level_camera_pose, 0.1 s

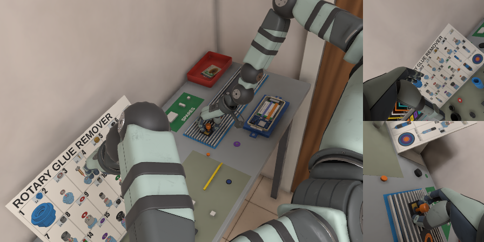R 4 856 794, -9 99 10, -98 -10 14, 23, tips 13 22 104, 20 57 105, 5 57 105, -8 34 55. L -197 548 390, 0 100 0, 84 0 -54, 81, tips 13 10 103, 18 -89 104, 3 -89 105, -11 -90 102. Base. Camera 879, -8 71 70, 99 11 0
R501714449491599510402490514023t500500500i500500500m500500500r500500500 L451637347500600500584500446081t500500500i500500500m500500500r500500500 B500500500

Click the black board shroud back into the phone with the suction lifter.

R501714449491599510402490514013t500505500i500496500m500495500
